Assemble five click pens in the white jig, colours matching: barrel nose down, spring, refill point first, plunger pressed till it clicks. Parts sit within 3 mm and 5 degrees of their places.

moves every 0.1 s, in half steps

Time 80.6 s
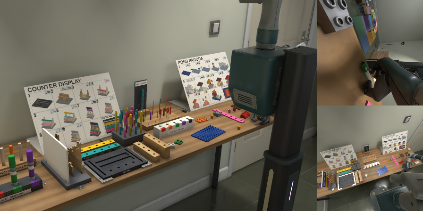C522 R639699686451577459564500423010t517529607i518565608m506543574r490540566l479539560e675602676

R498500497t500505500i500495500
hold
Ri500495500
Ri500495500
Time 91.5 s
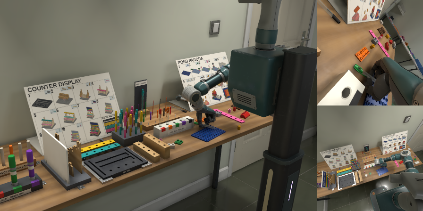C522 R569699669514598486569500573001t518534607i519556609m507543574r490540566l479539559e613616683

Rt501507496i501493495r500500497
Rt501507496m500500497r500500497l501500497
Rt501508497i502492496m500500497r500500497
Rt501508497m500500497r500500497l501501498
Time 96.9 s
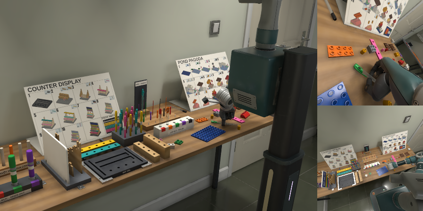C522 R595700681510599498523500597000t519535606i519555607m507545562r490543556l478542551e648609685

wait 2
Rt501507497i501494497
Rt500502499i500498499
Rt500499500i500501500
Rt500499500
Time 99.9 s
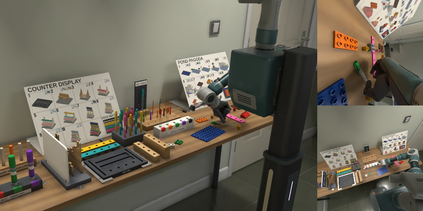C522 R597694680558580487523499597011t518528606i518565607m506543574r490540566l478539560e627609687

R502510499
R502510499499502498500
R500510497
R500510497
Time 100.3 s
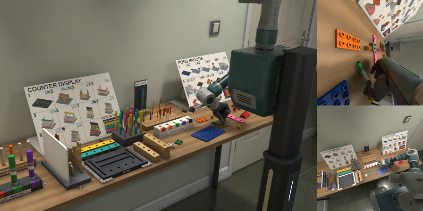C522 R597696680559580485525500597011t518528606i518565607m506543574r490540566l478539560e626610686

R500510497
R500508497
R499508498
R499510498
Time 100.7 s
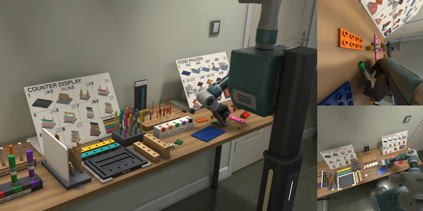C522 R597699680559580485525500597011t518528606i518565607m506543574r490540566l478539560e626612686

R500510497
R500510497
R500498497
Rt500500501i500499501
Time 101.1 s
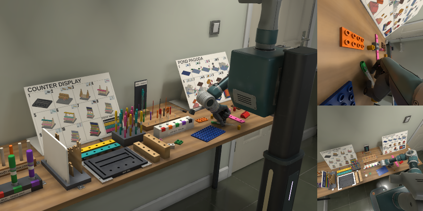C522 R597699680559580485525500597011t518529606i518565607m506543574r490540566l478539560e626612686

hold
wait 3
Rt500503500i500497500
R500502497t500505500i500495500
hold
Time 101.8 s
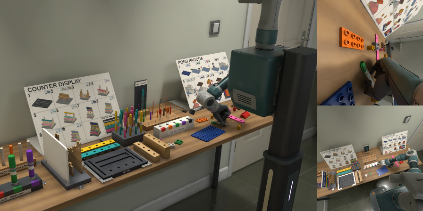C522 R597699680559580485525500597007t517531606i518563608m506543574r490540566l478539560e626612686

R502504496i500495500
Ri500495500
R502504496498500501500t500502500
Rt500502500i500495500
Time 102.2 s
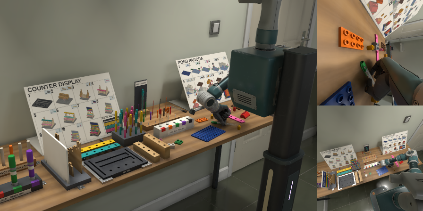C522 R597699681558580485525500597002t517534606i518560608m506543574r490540566l478539560e626612686

Rt500503500
Rt500498500i500498500
Rt501501499i501497499m500501499l501500499
Rt501504497i501494497m501500497r500500497l501500497
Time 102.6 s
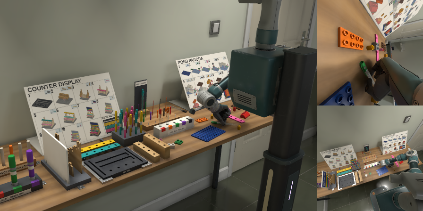C522 R598699681558580485525500597001t517534606i518558607m506543574r490540566l478539560e626612686

Rt501508496i501492496
Rm500500497r500500497l501500497
Rm500500497r500500497l501501497
Rm500500497
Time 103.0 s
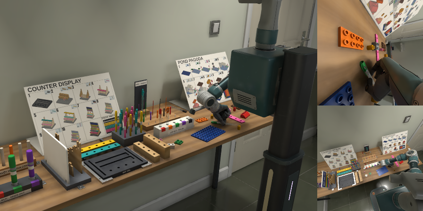C522 R598699681558580485525500597000t517536605i518558607m506543570r490540562l479539556e626612686

Rm500500497r500500497l500500498
Rm500500497r500501497l500500498
R499500496
R499486496m500500497r500501498l500501498
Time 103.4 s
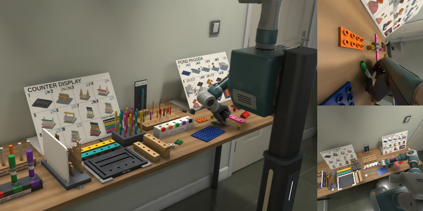C522 R597699680558580485525500597000t517536605i518558607m507543566r490540558l479540553e626612686

R498470497
R487458492502498506500t501504498i501495498m500501498r500501498
R472454485504496512500t501502499i501497499l500501499
R463458482505494521500r499502499
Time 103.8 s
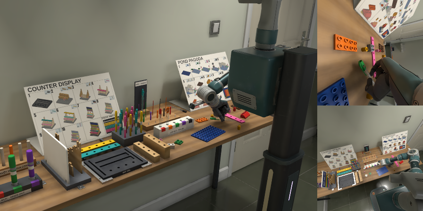C522 R594691679555583487523500597000t518536606i519557607m507544563r490541556l478541551e628608687

R460466482507492527500t500502499m500501500r499501500l500501500
R461468483507490531500t500503499i500496499
R463472482506490533500e518478505
R463474482505490535500
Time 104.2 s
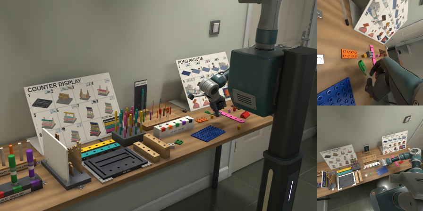C522 R585685676535593494516500599001t518535606i518557608m507545563r490542556l478542551e631605688

R464476484505492535500
R466476483504494534500
R466478483504494534500
R467478484504494534500
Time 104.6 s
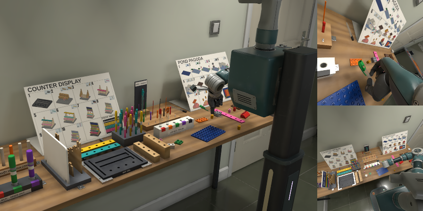C522 R576680673510599499511500599001t518535606i518557608m507545563r490542556l478542551e635603688

R467480484503494535500
R467480484503494535500
R467480484504494537500
R467480484502496538500e522500497
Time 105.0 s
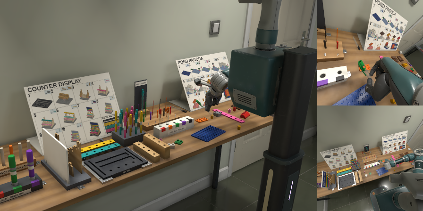C522 R568676670483599501506500600001t518535606i518557608m507545563r490542556l478542551e640604687

R466482483501496536500
R464482484503496535500
R464482484503498535500
R464482484501498536500
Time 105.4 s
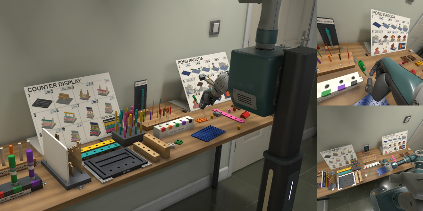C522 R559672667458591501504500600001t518535606i518557608m507545563r490542556l478542551e642606687

R463484482501496536500
R463484482501498536500t500504498i501496497m500500501r500500501
R460484482501498536500t500504499
R457484481501498536500e505542489
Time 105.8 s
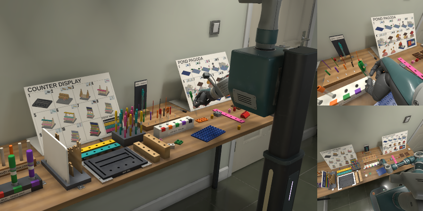C522 R550668664435576501502501600001t517535606i519556607m507545564r490542557l478542552e643611685

R455484481503498535500e504554485
R449484477501500533500t500504498e493564480
R442484473502500530500t501505497m500500499r500501499e481570477
R429494469501500519500t501507496i501496498e462578470
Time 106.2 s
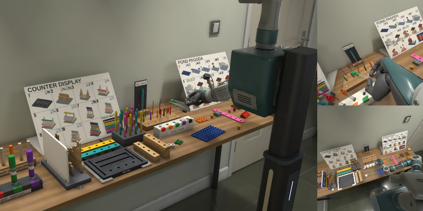C522 R538664659418558501501500600000t517535607i519556607m507545564r490542557l478542552e641625681

R424506468i501495498e450580464
R445520478m500500499r500500499e467568464
R474528487e494550470
R494520495t501508495i501494497
